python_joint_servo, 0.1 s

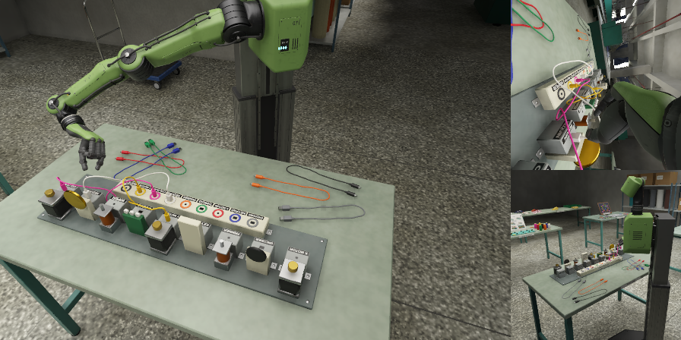R joints -38 71 20 92 7, 196 -697 151, 67 -22 -71, 45 88 16, 17, tips 15 24 125, 15 69 126, 6 43 74, -10 40 66. Torso joints 758. Base. Camera 1090 -435 796, -72 23 -66, 32 95 -1
arm.servo_j([-0.655, 1.241, 0.347, 1.607, 0.117])
arm.gripper.move(0.017)
arm.move_thumb(0.015, 0.024, 0.125)
arm.move_index(0.015, 0.069, 0.126)
arm.move_middle(0.006, 0.043, 0.074)
arm.move_ring(-0.010, 0.040, 0.066)
torso.move(0.758)
base.move(0.000, 0.000, 0.000)

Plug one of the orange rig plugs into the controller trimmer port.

arm.servo_j([-0.654, 1.242, 0.342, 1.621, 0.118])
arm.move_index(0.015, 0.070, 0.125)
arm.move_middle(0.006, 0.044, 0.074)
